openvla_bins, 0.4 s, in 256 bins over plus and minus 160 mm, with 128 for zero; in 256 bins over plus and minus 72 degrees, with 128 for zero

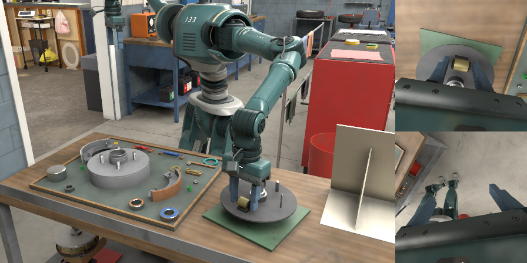R -357 -382 1572, 0 92 39, -51 -33 79, 110. L 115 173 892, 0 92 38, -75 -25 61, 48. Base. Camera 1444, 0 -92 -39

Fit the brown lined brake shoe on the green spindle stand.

128 128 128 128 128 128 255 114 101 127 128 128 128 47 128 128 128
